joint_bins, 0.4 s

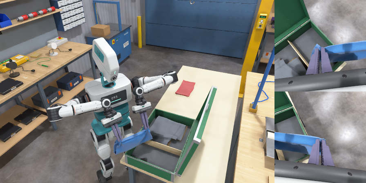R joints 124 38 -100 130 -93 79 94, 424 -102 309, 50 7 -86, 0 -100 -7, 7. L joints 116 39 -92 129 -95 85 93, 426 104 310, 50 -6 -86, 0 -100 8, 7. Torso joints 397. Base. Camera 1300 -420 1319, -73 39 -57, 49 87 -4

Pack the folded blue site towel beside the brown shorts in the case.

128 116 128 125 128 132 145 11 125 138 128 127 127 122 108 10 128 128 128 128
